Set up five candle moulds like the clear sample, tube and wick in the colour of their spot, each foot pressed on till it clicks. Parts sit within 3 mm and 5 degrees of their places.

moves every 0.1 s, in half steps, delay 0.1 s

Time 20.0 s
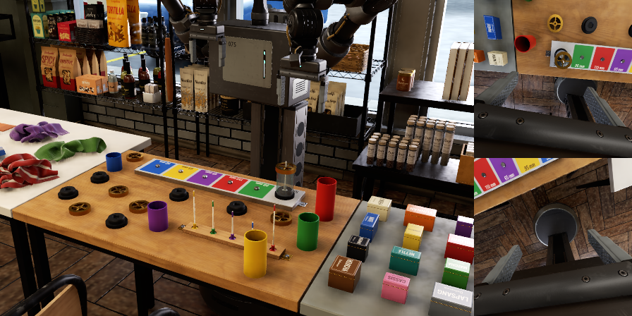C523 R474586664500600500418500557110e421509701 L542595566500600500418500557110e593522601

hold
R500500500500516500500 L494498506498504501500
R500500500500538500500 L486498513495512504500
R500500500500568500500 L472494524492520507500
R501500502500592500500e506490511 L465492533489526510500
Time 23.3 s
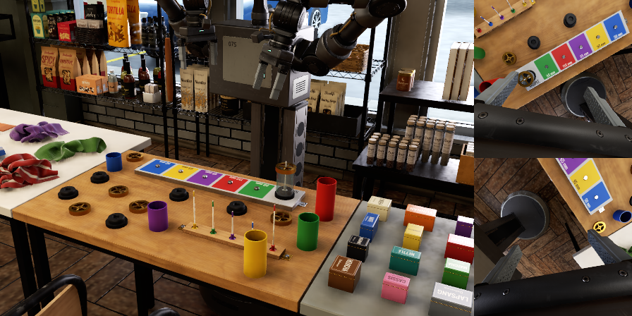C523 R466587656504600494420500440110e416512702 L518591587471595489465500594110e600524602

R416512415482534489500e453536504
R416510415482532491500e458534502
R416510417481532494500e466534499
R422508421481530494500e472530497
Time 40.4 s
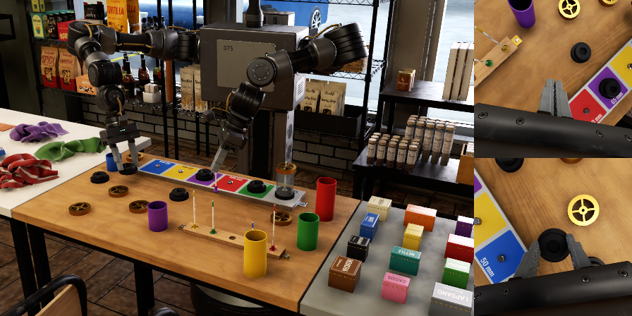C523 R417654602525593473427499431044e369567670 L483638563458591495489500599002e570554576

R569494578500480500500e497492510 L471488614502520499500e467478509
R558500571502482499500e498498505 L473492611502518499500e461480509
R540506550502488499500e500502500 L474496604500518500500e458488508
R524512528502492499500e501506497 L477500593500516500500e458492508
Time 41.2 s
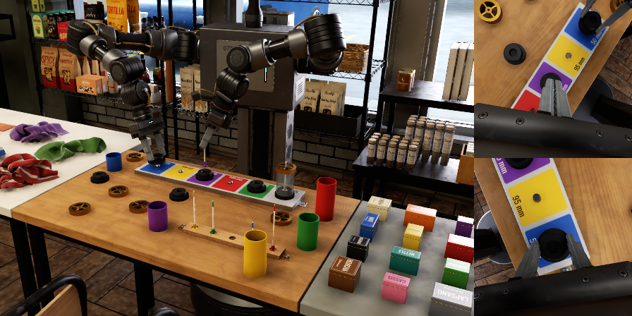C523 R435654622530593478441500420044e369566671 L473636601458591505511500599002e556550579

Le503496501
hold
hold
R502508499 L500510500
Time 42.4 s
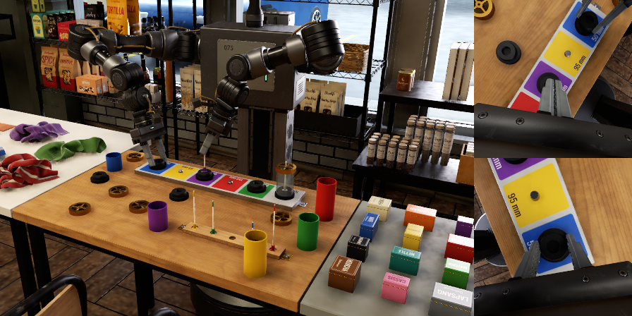C523 R435659621531592477441499420044e369570671 L473642602457590505512500599001e555554578

hold
hold
R500516500
R500500500
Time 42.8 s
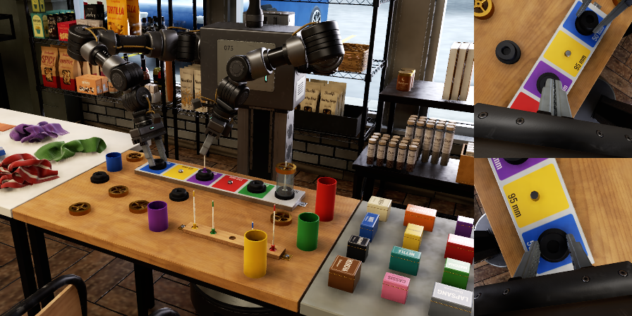C523 R435659621531592477441499420044e368571671 L473642602457590505512500599002e555554578

R500496500
hold
R500496500
hold
hold
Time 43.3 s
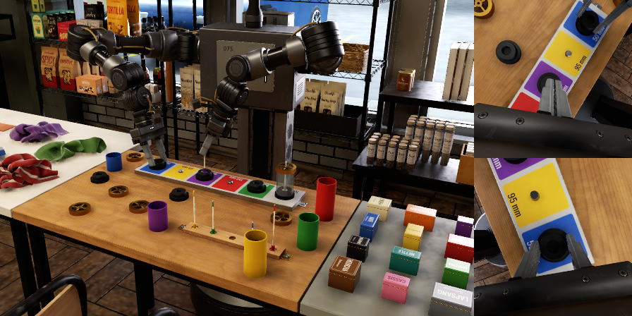C523 R435659621530593477441500420044e369570670 L473642602458590506512499599002e555554578

R500496500500500500512 L500502500497500499517
hold
L500502500500500500500
hold
L502498499
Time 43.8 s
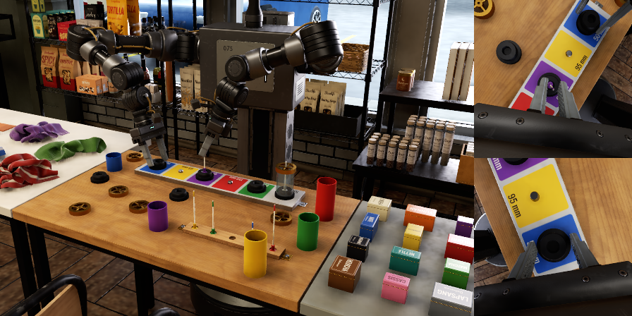C523 R435659621530593477441499420056e369570671 L473643602458591505512500599019e554554578

hold
R501494502 L500492500
R501480502 L500480500
R485470493500506500497 L496472493500496500500
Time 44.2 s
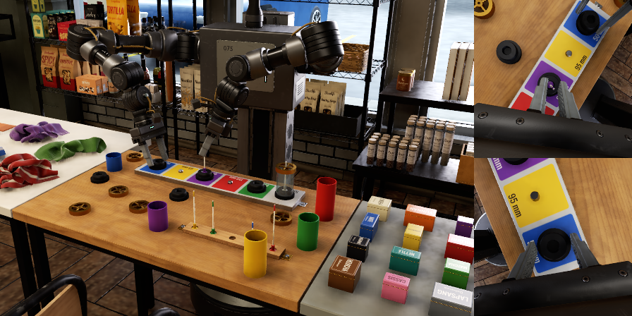C523 R435658621530593477441500420056e369570671 L473642602458591505512500599019e555553578

R456468481500516500500e492476526 L487472479499488498500
R424476471500528500500e486480539 L474490460499478498536
R400484462500534500500 L461514443499468496500
R388490456500538500500 L455534431501462496500
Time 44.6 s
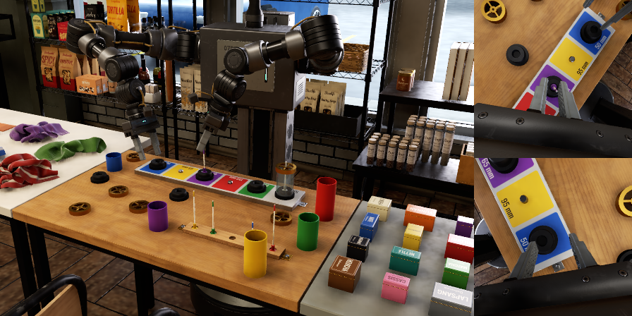C523 R427652618528593474432500426053e367565676 L470637598458591502504500600019e554550580

R384494453500538500500 L454542427501460496496
R390496456500538500500 L457544430499460496517e445534506
R397500459500536500500 L460546433499462496500e444536509
R412506467501530502500 L467544446499468498500e452536508
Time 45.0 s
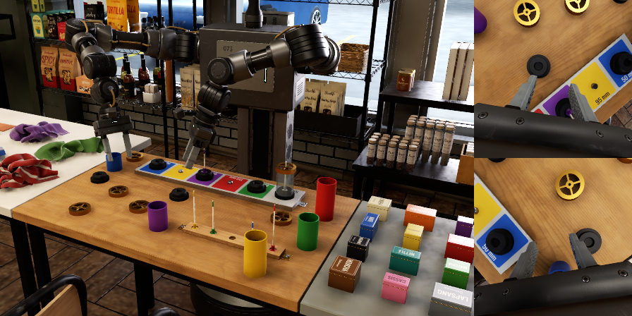C523 R404651609521593468416500447053e364566683 L461645583462592491477500597046e543557580

R442514478501518502500 L477538464500478500500e466532505
R470512487501510502500 L489524481500488500500e480516505
L497510492e492506503
Le498502501
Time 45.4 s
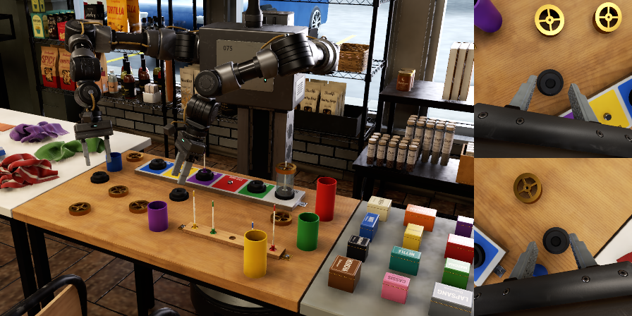C523 R391653604515593466408500460053e363567683 L456653575466593486461500592054e536562582

hold
R500500500
R500504500 L500504500
R502518499 L500518500500498500500
